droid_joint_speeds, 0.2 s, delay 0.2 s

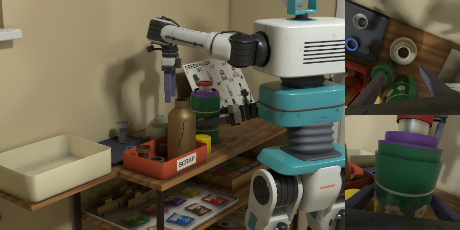R joints 43 19 -86 87 -63 -9 -70, 470 174 93, 44 88 -18, 89 -45 0, 123. L joints 100 37 -109 72 102 -81 90, 563 266 176, -1 -1 -100, 84 -55 -1, 95. Torso joints 397. Base. Camera -1477 1136 725, 88 -38 -27, -40 -92 0

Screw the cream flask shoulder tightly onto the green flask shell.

[0.01, 0.00, -0.01, 0.00, 0.01, -0.01, 0.00, 0.12, -0.20, -0.10, -0.10, -0.32, 0.05, 0.21, -0.22, 0.26, 0.000, 0.000, 0.000, 0.00]
